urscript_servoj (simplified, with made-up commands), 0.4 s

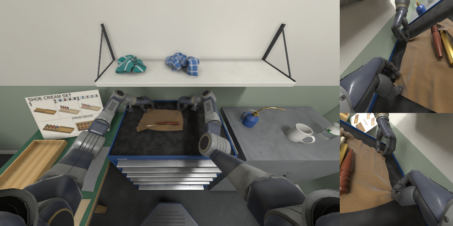R joints -7 60 28 32 27 -70 -74, 703 -68 981, 13 25 -96, 54 80 28, 0, tips 14 40 125, 21 53 126, 3 47 125, -12 47 122, -27 49 109. L joints 19 63 -42 30 87 -63 -77, 700 147 981, 18 -22 -96, -45 85 -28, 27, tips 15 -26 124, 21 -67 125, 4 -67 125, -12 -68 122, -28 -70 110. Torso joints 686. Base. Head 0 46. Camera 117 1 1549, 70 0 -72, 0 -100 0
right: servoj([-0.1182, 1.0417, 0.4836, 0.5566, 0.4752, -1.2141, -1.2864])
right: rq_move(255)
right: set_thumb([0.014, 0.040, 0.125])
right: set_index([0.021, 0.053, 0.126])
right: set_middle([0.003, 0.047, 0.125])
right: set_ring([-0.012, 0.047, 0.122])
right: set_little([-0.027, 0.049, 0.109])
left: servoj([0.3350, 1.0969, -0.7296, 0.5177, 1.5142, -1.0996, -1.3488])
left: rq_move(185)
left: set_thumb([0.015, -0.026, 0.124])
left: set_index([0.021, -0.067, 0.125])
left: set_middle([0.004, -0.067, 0.125])
left: set_ring([-0.012, -0.068, 0.122])
left: set_little([-0.028, -0.070, 0.110])
set_torso([0.686])
set_base([0.000, 0.000, 0.0000])
set_head([0.0017, 0.7980])

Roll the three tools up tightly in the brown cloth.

right: servoj([-0.1180, 1.0421, 0.4836, 0.5556, 0.4750, -1.2136, -1.2866])
right: set_thumb([0.017, 0.060, 0.117])
right: set_index([0.020, 0.038, 0.120])
right: set_middle([0.004, 0.043, 0.123])
right: set_little([-0.028, 0.050, 0.109])
left: servoj([0.3224, 1.1279, -0.7104, 0.4409, 1.5308, -1.1145, -1.4017])
left: rq_move(184)
left: set_little([-0.028, -0.070, 0.109])
